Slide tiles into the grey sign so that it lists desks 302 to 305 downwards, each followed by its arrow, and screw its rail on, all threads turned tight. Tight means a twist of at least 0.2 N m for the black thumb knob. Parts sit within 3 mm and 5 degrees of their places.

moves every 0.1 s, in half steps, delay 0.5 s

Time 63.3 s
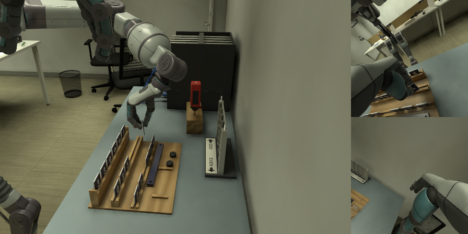C529 R461526346500600500600500493119t521486652i530630654m506630655e334468289 L469634482500600500598500519000t521452653i529432655m506432655e429547563

L532476486498462499500
L532476486498462499500e498488506
L532476486498462499500e497486508
L534476487498462499500e494490508
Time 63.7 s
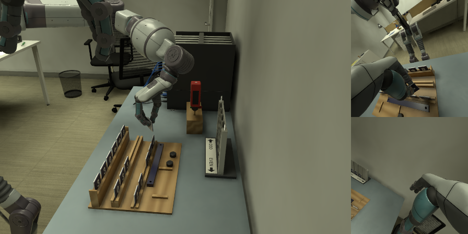C529 R461526346500600500600500493119t521486652i530630654m506630655e334468289 L477628478500600499587501549000t521452653i529432655m506432655e428546564

L534476487497462500500e494492508
L534476487497462500500
L532478486498464499500
L534474487500464497500
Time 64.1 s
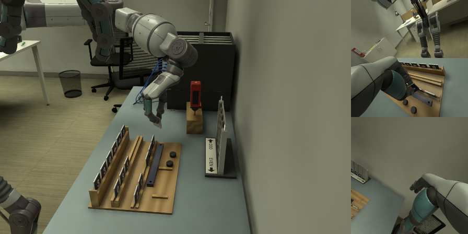C529 R461526346500600500600500493119t521486652i530630654m506630655e334468289 L484623475500600499569500572000t521452653i529432655m506432655e427544565

L532476486498462499500e494484508
L532478486498462499500e490482510
L532476486498462499500e495484507
L532476486497462498500e495482507
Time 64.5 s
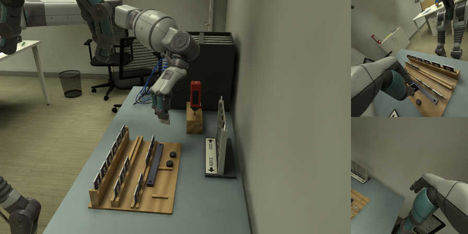C529 R461526346500600500600500493119t521486652i530630654m506630655e334468289 L491618472500600498547501588000t521452653i529432655m506432655e426542566

L532478486498462499500
L533474484498462499500
L530476485498464499500
L530478485498464499500
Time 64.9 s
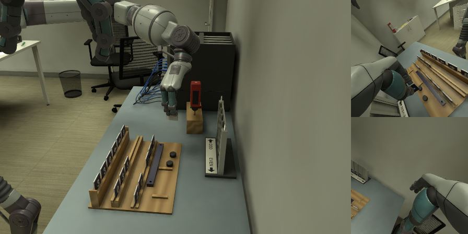C529 R461525346500600500600500493119t521486652i530630654m506630655e334468289 L498612469501600498520501598000t521452653i529432655m506432655e425539567

L533476484500462497500e498468499
L535478485500462497500e502462494
L532480486498462499500e504462491
L530484485498462499500e505464489
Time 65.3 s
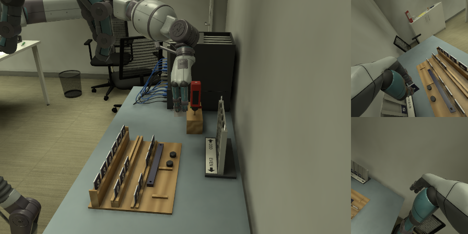C529 R461526346500600500600500493119t521486652i530630654m506630655e334468289 L505608466501600498495502600000t521452653i529432655m506432655e425535568

L532484486498462499500e509462484
L532486486498462499500e509458480
L532490486500462497500e510454475
L533490484500464497500e511452471
